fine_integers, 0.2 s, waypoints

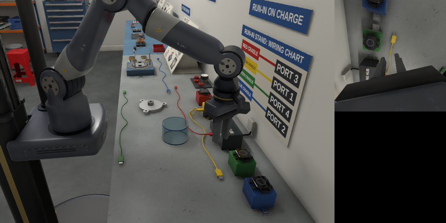R 537 -249 961, 0 1 -100, -88 -48 0, 27. Base. Camera 305 -851 1379, 11 87 -47, 99 -13 0
53696,-24943,96086,-26982,15993,136,2695,0,0,0

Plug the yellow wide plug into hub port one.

53447,-26730,95323,-25642,18059,141,2695,35,-55,7
